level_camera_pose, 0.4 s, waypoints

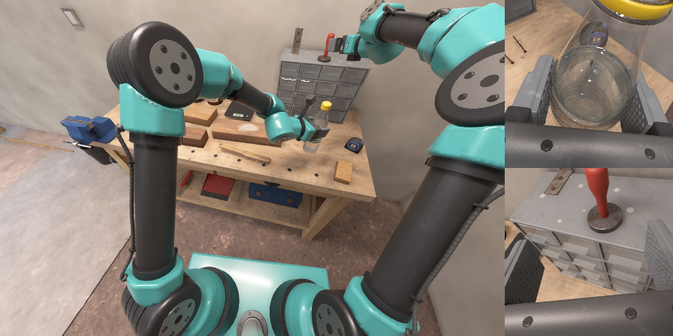R 345 219 760, -21 28 94, 98 3 21, 94. L 253 412 515, 88 27 40, 41 0 -91, 59. Camera 1494, 0 79 61, 100 0 0
R586555440479528594598503521094 L563603379588527540541500409059

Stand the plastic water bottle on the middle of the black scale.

L536603401580527554556500417057
